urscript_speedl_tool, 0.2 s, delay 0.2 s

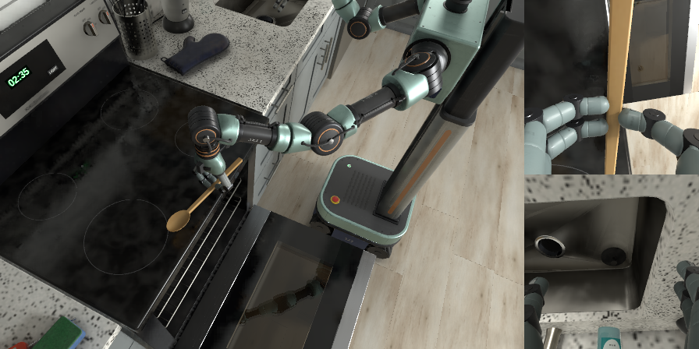R 140 844 1454, -40 90 19, -43 0 -90, 126, tips 0 -75 146, 12 74 147, -12 74 147. L -91 871 537, 5 100 -8, 80 -9 -60, 8, tips 0 15 129, 12 -10 130, -12 -10 130. Camera 1834, 4 83 55, 100 -5 0

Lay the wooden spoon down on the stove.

speedl(in_tool([0.000, 0.000, 0.000, 0.00, 0.00, 0.00]), a=5) # right
rq_move(0) # right
set_thumb([0.000, 0.000, 0.000]) # right
set_index([0.000, 0.000, 0.000]) # right
set_middle([0.000, 0.000, 0.000]) # right
speedl(in_tool([0.139, -0.198, 0.013, 0.12, 0.03, -0.15]), a=5) # left
rq_move(255) # left
set_thumb([0.000, 0.000, 0.000]) # left
set_index([0.000, 0.000, 0.000]) # left
set_middle([0.000, 0.000, 0.000]) # left
